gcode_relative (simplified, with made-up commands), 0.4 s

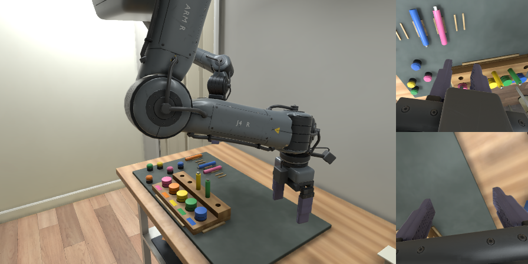R 245 -294 125, 2 0 -100, -26 -97 0, 94. L 292 114 168, -17 -11 -98, -28 -95 16, 33. Base. Camera -260 -663 527, 50 80 -32, 85 -53 -1

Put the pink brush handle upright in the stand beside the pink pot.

T2 G91 G1 X38.5 Y26.7 Z-37.2 A10.6 B12.0 C14.2 S32.6
